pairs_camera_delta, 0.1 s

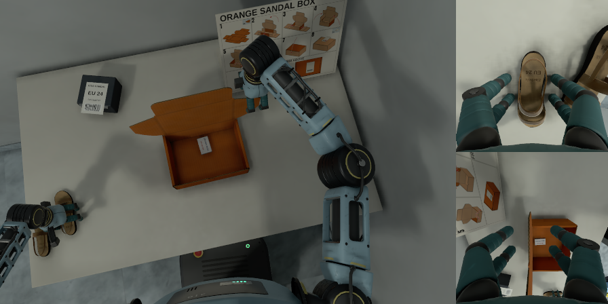R 68 -159 911, 0 22 98, 23 95 -22, 56, tips 19 -36 131, 19 36 132, -19 37 131, -19 -36 131. L -541 222 1078, 1 22 98, -93 36 -8, 59, tips 19 36 131, 19 -39 131, -19 -37 131, -19 36 131. Base. Camera 1118, 0 -22 -98

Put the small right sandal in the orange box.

R: grip=+1 thumb thumb_x=+0 thumb_y=+0 thumb_z=+0 index index_x=+0 index_y=+0 index_z=+0 middle middle_x=+0 middle_y=+0 middle_z=+0 ring ring_x=+0 ring_y=+0 ring_z=+0 | L: position x=+0 y=+1 z=+1 rotation rx=+0.1 ry=-0.2 rz=+0.0 grip=-9 thumb thumb_x=+0 thumb_y=-5 thumb_z=+0 index index_x=+0 index_y=+5 index_z=+0 middle middle_x=+0 middle_y=+5 middle_z=+0 ring ring_x=+0 ring_y=-5 ring_z=+0 | base forward=+0 left=+0 turn_left=+0.0
